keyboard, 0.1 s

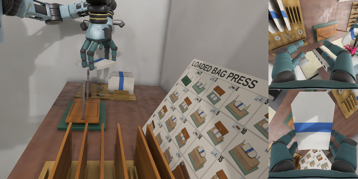R -114 110 707, 4 99 16, 61 -15 78, 87, tips 19 -51 131, 19 52 131, -19 53 132, -19 -52 131. L -143 68 984, 0 91 -40, -2 -40 -91, 50, tips 19 33 131, 19 -33 131, -19 -33 131, -19 33 131. Base. Camera 333, 3 27 96, 100 -10 0

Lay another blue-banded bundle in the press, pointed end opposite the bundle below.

R> a5 f2 s1 k1 e4 x15
